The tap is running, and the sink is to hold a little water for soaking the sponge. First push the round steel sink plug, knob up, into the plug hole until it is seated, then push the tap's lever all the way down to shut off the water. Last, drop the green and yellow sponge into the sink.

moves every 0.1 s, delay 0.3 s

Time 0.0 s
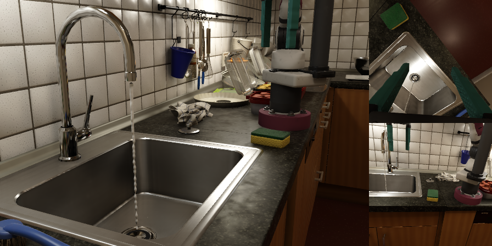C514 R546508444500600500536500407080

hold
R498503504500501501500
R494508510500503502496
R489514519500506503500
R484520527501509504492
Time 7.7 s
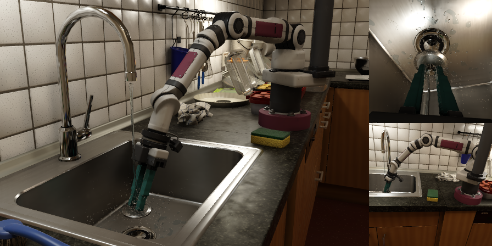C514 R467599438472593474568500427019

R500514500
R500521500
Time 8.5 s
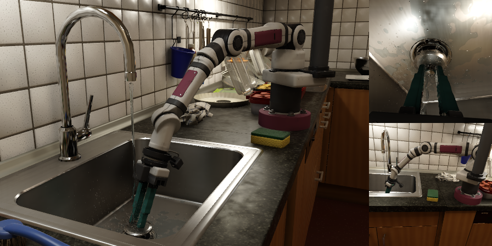C514 R467612438473593475568500427019

R500507500
R501507501
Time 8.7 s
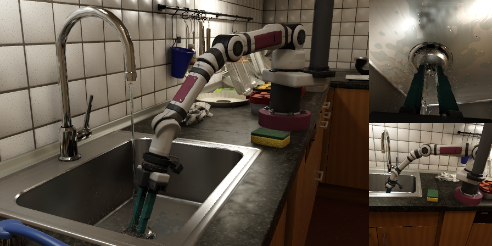C514 R467615438472593475568500427019

R502509502
R502511502
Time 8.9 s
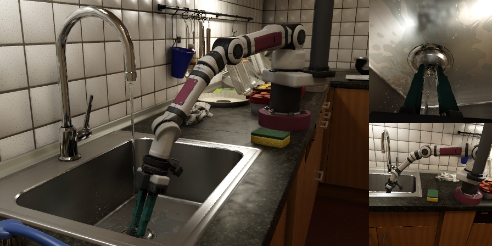C514 R467615438472593474568500427019

R502512502
hold
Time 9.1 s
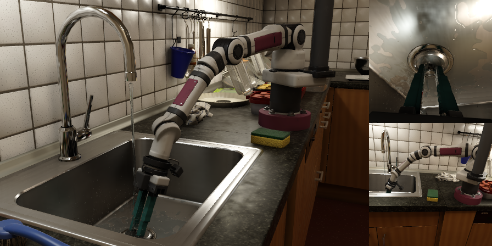C514 R467615438472592474568500427019

R503512502
hold
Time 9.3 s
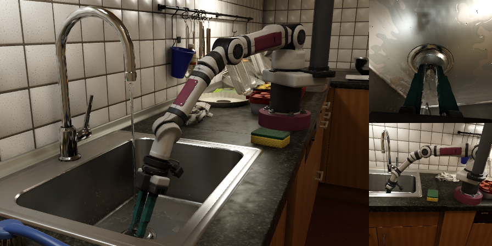C514 R467616438471592474568500427019

hold
R501506501
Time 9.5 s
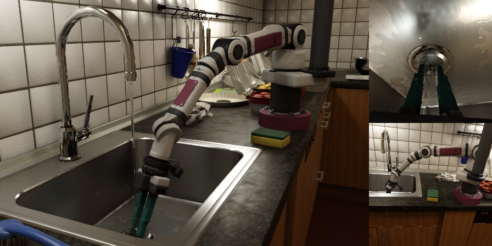C514 R467616438472592474568500427019

R500501500501499499517
R500500500
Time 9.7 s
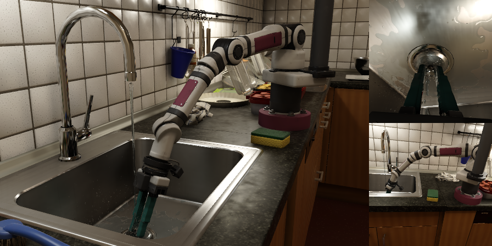C514 R467616438471592474568500427019

hold
hold
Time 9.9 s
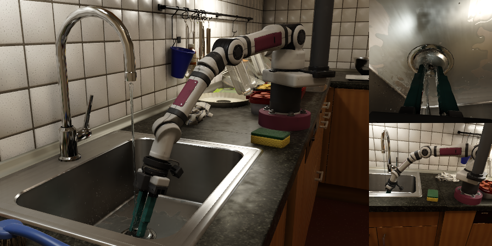C514 R467616438472592474568500427019

hold
hold
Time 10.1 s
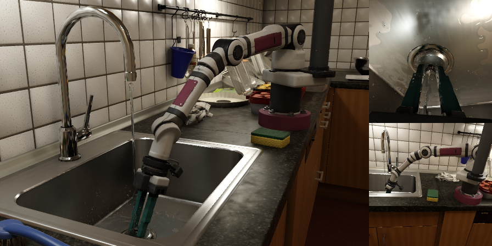C514 R467616438472593474568500427036

R501498500
R502491502
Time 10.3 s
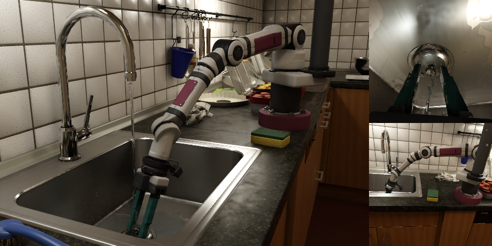C514 R467616438472593474569500427036

R505481505500500499496
R510470509502499498500
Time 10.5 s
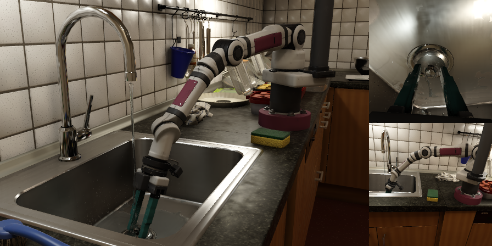C514 R467615438472593474569500427036

R515461513504498496490
R517455518506497493500
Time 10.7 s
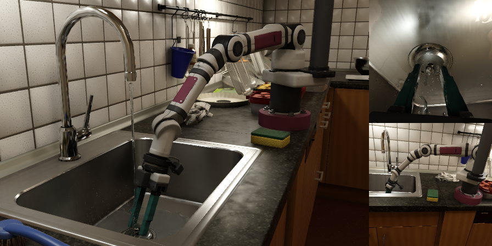C514 R468611439473593474569500427036

R515453521507497492493
R505453522504496496500
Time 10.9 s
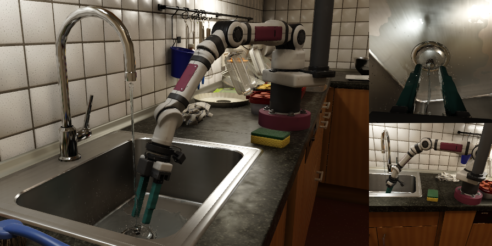C514 R471603441475594476570500428026

R494453523499495501493
R483455523495495504500
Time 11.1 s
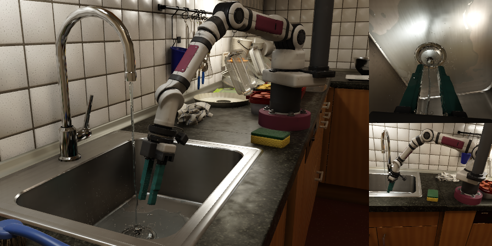C514 R474593446481596480571500430019

R476457523494496505496
R472459523493496506500
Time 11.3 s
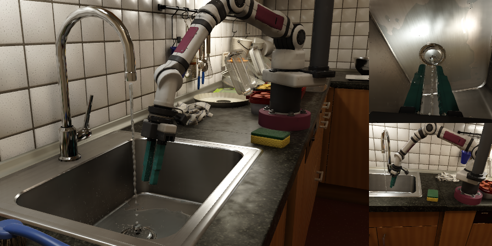C514 R473582451480596478574500433012

R469461522493496506494
R466462520493496506500
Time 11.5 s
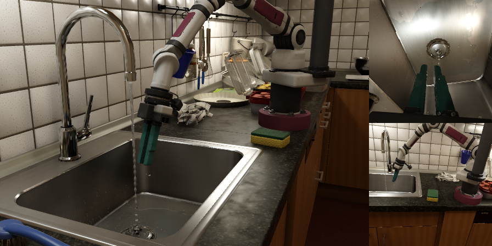C514 R468573456478594473576499435006

R464463517493495507500
R464468511493496507500
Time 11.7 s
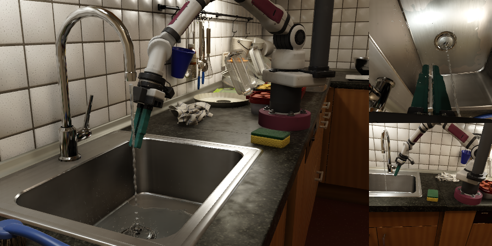C514 R461564461474591466578499437000

R468474507494497506500
R477482503495498504500
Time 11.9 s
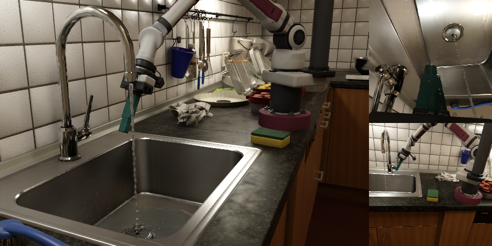C514 R453556464472587460580499440000

R485490501497498503500
R493496500
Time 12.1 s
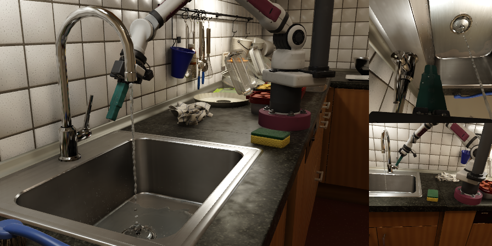C514 R446550466469584455582500443000

hold
R499500500
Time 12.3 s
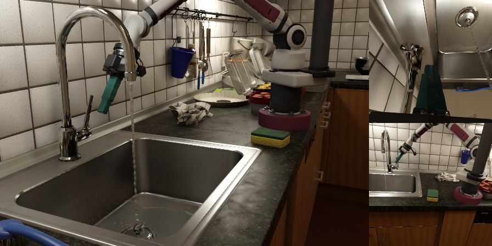C514 R442547466468582453583500444000

hold
hold
